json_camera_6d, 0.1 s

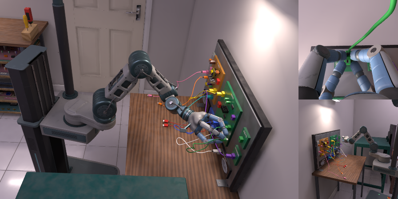R 304 156 1051, 73 49 -48, 42 24 87, 16, tips 0 -16 155, 17 0 155, 0 20 157, -20 0 157. Base. Camera 1068, 9 -78 -62
{"arm": {"position": [0.304, 0.156, 1.051], "rotation": [-0.544, 0.839, 0.026, 0.419, 0.244, 0.875], "gripper": 0.016, "thumb": [0.000, -0.016, 0.155], "index": [0.017, 0.000, 0.155], "middle": [0.000, 0.020, 0.157], "ring": [-0.020, 0.000, 0.157]}, "base": [0.000, 0.000, 0.000]}

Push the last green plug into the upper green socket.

{"arm": {"position": [0.321, 0.157, 1.048], "rotation": [-0.534, 0.846, -0.001, 0.399, 0.253, 0.881], "gripper": 0.001, "thumb": [0.000, 0.013, 0.136], "index": [-0.027, -0.001, 0.116], "middle": [0.000, 0.020, 0.157], "ring": [-0.020, 0.000, 0.157]}, "base": [0.000, 0.000, 0.000]}
